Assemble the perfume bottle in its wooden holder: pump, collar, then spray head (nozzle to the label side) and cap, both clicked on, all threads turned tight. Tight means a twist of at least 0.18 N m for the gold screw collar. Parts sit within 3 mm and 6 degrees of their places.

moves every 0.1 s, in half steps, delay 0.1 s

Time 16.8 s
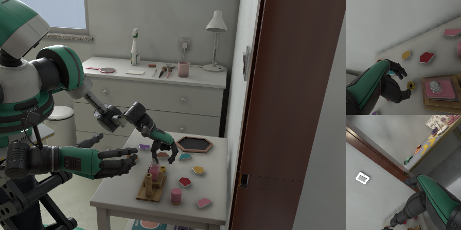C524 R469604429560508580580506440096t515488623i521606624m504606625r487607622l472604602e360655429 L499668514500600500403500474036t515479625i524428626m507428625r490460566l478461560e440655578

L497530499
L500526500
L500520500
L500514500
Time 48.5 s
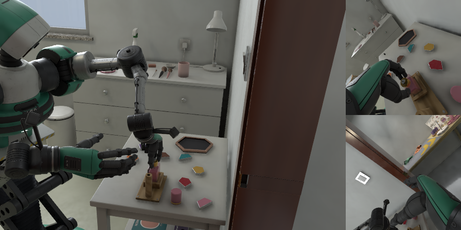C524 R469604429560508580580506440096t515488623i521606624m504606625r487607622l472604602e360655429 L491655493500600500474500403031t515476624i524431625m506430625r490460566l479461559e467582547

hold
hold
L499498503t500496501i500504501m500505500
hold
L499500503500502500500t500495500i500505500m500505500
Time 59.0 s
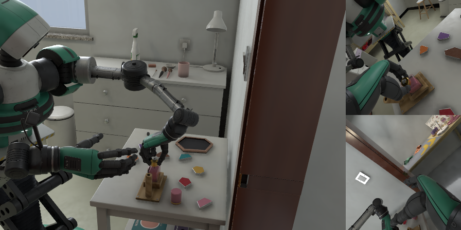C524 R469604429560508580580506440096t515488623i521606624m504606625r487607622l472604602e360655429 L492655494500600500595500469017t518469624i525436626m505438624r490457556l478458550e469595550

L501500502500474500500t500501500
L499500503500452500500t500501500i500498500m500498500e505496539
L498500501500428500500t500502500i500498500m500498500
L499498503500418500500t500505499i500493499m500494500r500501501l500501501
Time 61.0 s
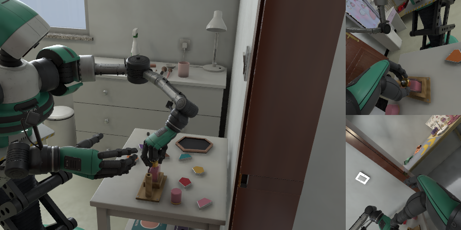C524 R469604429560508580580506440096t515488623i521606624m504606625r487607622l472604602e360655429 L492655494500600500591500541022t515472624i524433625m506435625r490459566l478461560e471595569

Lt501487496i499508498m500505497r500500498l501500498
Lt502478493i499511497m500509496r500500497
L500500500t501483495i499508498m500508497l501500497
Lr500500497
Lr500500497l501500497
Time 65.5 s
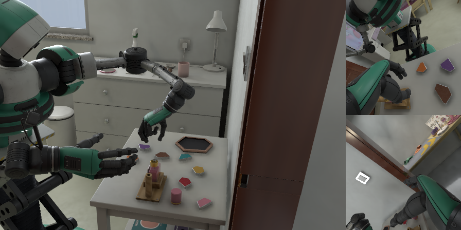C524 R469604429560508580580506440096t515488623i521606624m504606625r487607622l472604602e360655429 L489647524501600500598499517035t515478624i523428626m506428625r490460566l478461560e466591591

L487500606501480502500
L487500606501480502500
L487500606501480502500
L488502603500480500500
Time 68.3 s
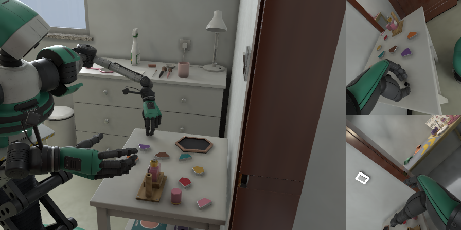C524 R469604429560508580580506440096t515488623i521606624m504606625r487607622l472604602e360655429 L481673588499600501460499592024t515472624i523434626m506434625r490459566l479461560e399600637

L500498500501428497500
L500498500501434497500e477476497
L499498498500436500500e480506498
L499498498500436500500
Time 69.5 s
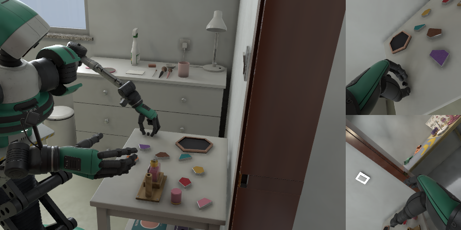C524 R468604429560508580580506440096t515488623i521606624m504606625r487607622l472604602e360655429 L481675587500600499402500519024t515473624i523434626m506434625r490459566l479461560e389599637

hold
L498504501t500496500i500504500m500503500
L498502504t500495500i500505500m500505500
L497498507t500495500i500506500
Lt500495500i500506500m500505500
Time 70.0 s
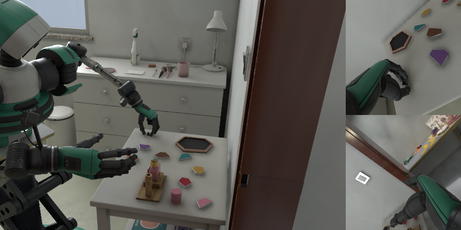C524 R469604429560508580580506440096t515488623i521606624m504606625r487607622l472604602e360655429 L480675588500600499402500519018t515470624i523438626m506437625r490459566l479461560e389599637

Lt500496500i500506500m500505500
Lt500496500i500506500m500505500
Lt500495500i500506500m500505500
Lt499500500m500505500
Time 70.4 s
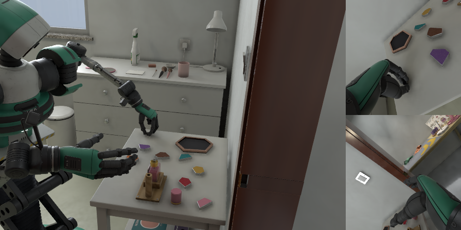C524 R469604429560508580580506440096t515488623i521606624m504606625r487607622l472604602e360655429 L480675588500600499402500519008t515466625i524444626m506443626r490459566l479461560e389599637

L500496500t500496499i500503499m500501499
L498484501500502500500t501490497i499504498m500503498r500500498l500500498
L498468501502508499500t502484495i499505497m500504497r500500497l501500497
L498452501500522500500m500505497e487470498
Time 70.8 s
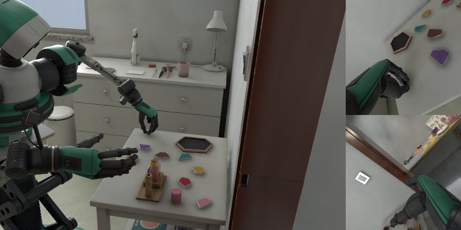C524 R469604429560508580580506440096t515488623i521606624m504606625r487607622l472604602e360655429 L480673588500600500402500521005t515465625i524446626m506444625r490459565l478461559e388598637

L500436500500532500500i498508498m499507497r500500497l501499497e491462496
L500422500500536500500i498508498r500500497e488468496
L499412498500538500500t501488496i498508497l500500498e488486496
L501408490500538500500m500507497r500500497l500500498e497502499
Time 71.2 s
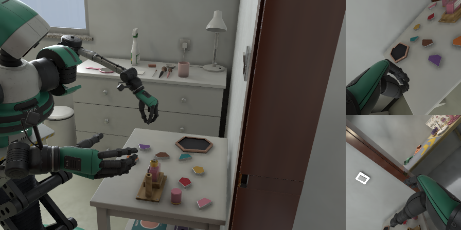C524 R469604429560508580580506440096t515488623i521606624m504606625r487607622l472604602e360655429 L480658588500600500410500543003t516463624i524447626m506444625r490460561l479460555e385591636

L504418476498538501500e518512503
L506446449498538501500i498506498r500499497l500499498e544512506
L509474422500538500500e565510507
L510492409501536502500e580506505
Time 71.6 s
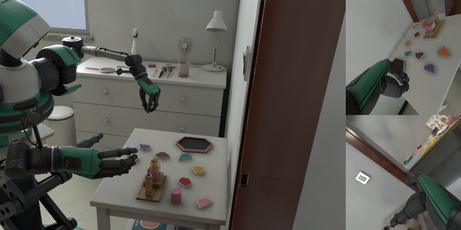C524 R469604429560508580580506440096t515488623i521606624m504606625r487607622l472604602e360655429 L481643580501600500426501567003t516463624i524447626m506444625r490459558l479460553e388592637

L511498407498536501500r500499498l500499498
L512500408498538501500
L512498408500536500500
L511500407500536500500i498507497r499499499
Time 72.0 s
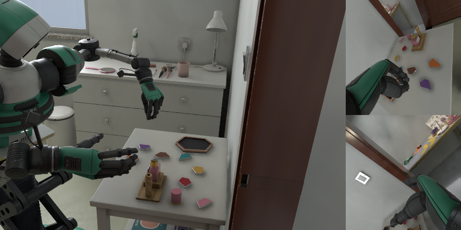C524 R469604429560508580580506440096t515488623i521606624m504606625r487607622l472604602e360655429 L484642560500600500447500585003t516463624i524447626m506444625r490458556l478458551e407593637

L512500408499536498500
L512498408499536498500
L510498409499536498500
L510500409498538501500
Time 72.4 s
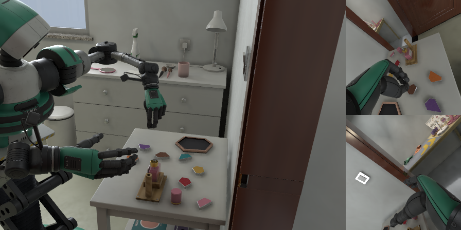C524 R469604429560508580580506440096t515488623i521606624m504606625r487607622l472604602e360655429 L486642539500600500473500596003t516463624i524447625m506444625r490457556l478458551e428595631

L512500408498538501500
L511498407499536498500
L512498408499536498500e578504424
L512498408499536498500
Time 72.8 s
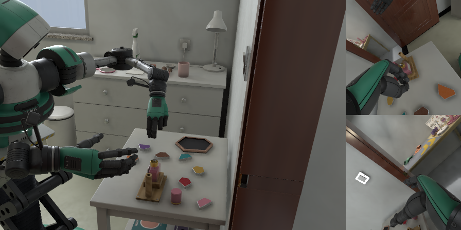C524 R469604429560508580580506440096t515488623i521606624m504606625r487607622l472604602e360655429 L489642518500600500501500600003t516463624i524447625m506444625r490457556l478458551e448597617

L512498408499536498500
L509500408500536500500
L510498417499532498500
L506500452497520499500
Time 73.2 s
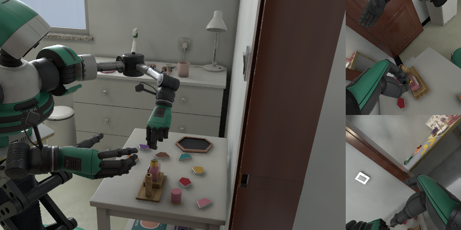C524 R469604429560508580580506440096t515488623i521606624m504606625r487607622l472604602e360655429 L491642498500600501528500596003t516463624i524447625m506444625r490457556l478458551e463598597

L501498486
hold
hold
hold
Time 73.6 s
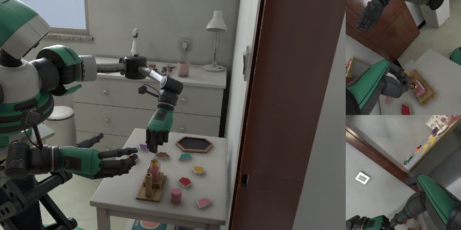C524 R469604429560508580580506440096t515488623i521606624m504606625r487607622l472604602e360655429 L491642494500600500534501594003t516463624i524447625m506444625r490457556l478458551e466599591

L500504500
L501514502
L500526504
L500526504
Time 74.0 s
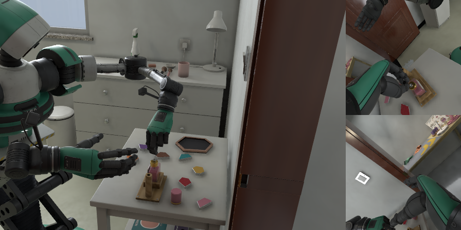C524 R469604429560508580580506440096t515488623i521606624m504606625r487607622l472604602e360655429 L492644494500600500534500594003t516463624i524447625m506444625r490457556l478458551e466600591

L501520502
L500516500
L500512500
L500506500
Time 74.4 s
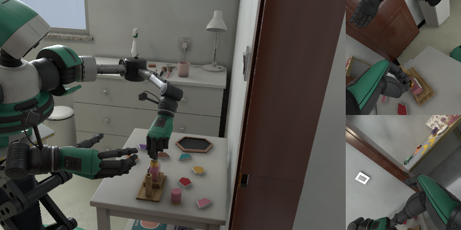C524 R469604429560508580580506440096t515488623i521606624m504606625r487607622l472604602e360655429 L492649495500600500534501594003t516463624i524447625m506444625r490457556l478458551e465601591

hold
hold
L501500502
L499496503
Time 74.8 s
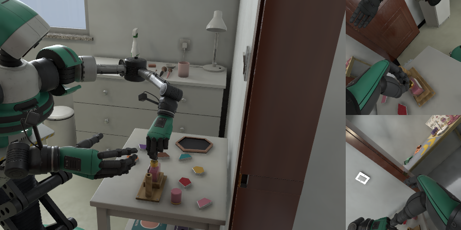C524 R469604429560508580580506440096t515488623i521606624m504606625r487607622l472604602e360655429 L492649494500600499534501594003t516463624i524447625m506444625r490457556l478458551e465602591

L500496504
hold
hold
L498500501
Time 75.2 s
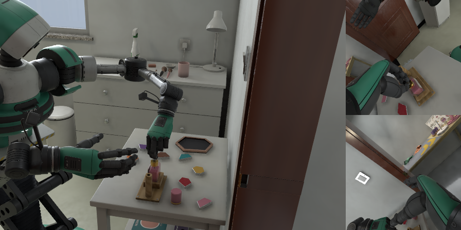C524 R469604429560508580580506440096t515488623i521606624m504606625r487607622l472604602e360655429 L492648495500600499534501594003t516463624i524447625m506444625r490457556l478458551e465602592

L497500499
L498500497
hold
L502500499
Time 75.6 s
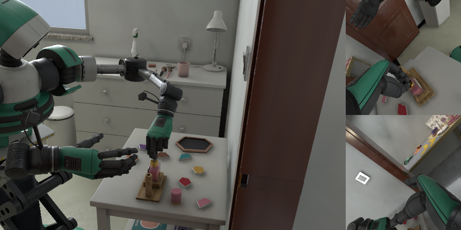C524 R469604429560508580580506440096t515488623i521606624m504606625r487607622l472604602e360655429 L492648495500600500534501594003t516463624i524447625m506444625r490457556l478458551e465602591

L503500501
L504500502
hold
hold
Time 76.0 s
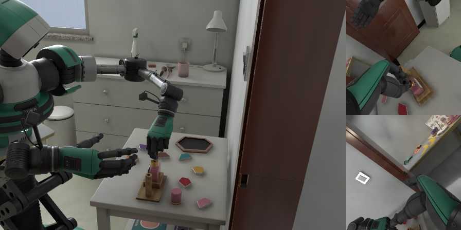C524 R469604429560508580580506440096t515488623i521606624m504606625r487607622l472604602e360655429 L492648495500600499534501594003t516463624i524447625m506444625r490457556l478458551e466602591

hold
L497500502
L494500501
hold
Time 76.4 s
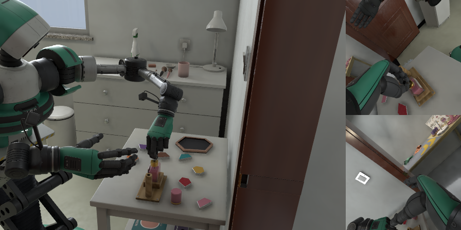C524 R469604429560508580580506440096t515488623i521606624m504606625r487607622l472604602e360655429 L492648495500600500534501594003t516463624i524447625m506444625r490457556l478458551e465602591

hold
hold
Lt501482494i497509497m500510495
Lt501481493i497510496
L501502502m499511495
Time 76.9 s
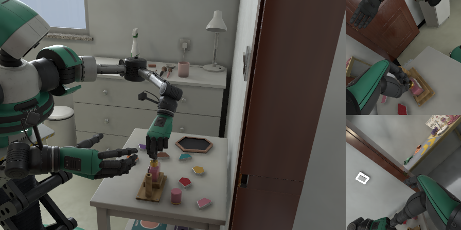C524 R469604429560508580580506440096t515488623i521606624m504606625r487607622l472604602e360655429 L491648495500600500534501594003t516463624i524447626m506444625r490457556l478458551e465602591

L503504501i497511495m499511494
L502508499
L500510500
L501512502e500496500
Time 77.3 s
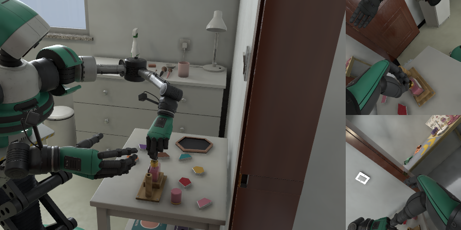C524 R469604429560508580580506440096t515488623i521606624m504606625r487607622l472604602e360655429 L492649494500600499534501594002t515463624i524448625m506444625r490457556l478458551e465602591

L499514503
Lt502481493i498509497
hold
L502510503
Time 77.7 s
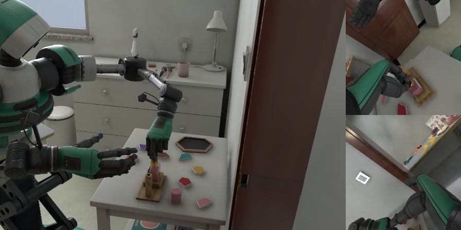C524 R468604429560508580580506440096t515488623i521606624m504606625r487607622l472604602e360655429 L492650494500600499534501594002t515463624i524448625m506444625r490457556l478458551e465601591

hold
hold
L501512502
L501516502
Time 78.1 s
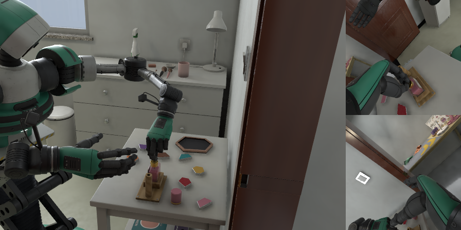C524 R468604429560508580580506440096t515488623i521606624m504606625r487607622l472604602e360655429 L492650494500600499534501594002t515463624i524449625m506444625r490457556l478458551e465601591

hold
hold
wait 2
L501502502t502484494i497507497m500509496r500499500
L501498502t502486495i498506497m500508497
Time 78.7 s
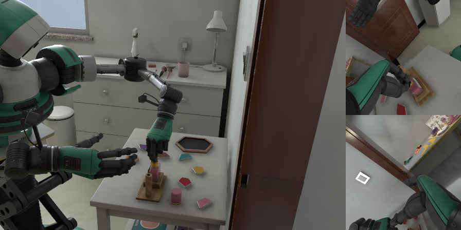C524 R468604429560508580580506440096t515488623i521606624m504606625r487607622l472604602e360655429 L492650495500600499534501594002t515463624i524449625m506444625r490457556l478458551e465602591

L501498502t502488496i498506497
Lt502489496i498506497m499507497
Lt501491497i498504498m499506497
Lt501493498i499503499m500505498
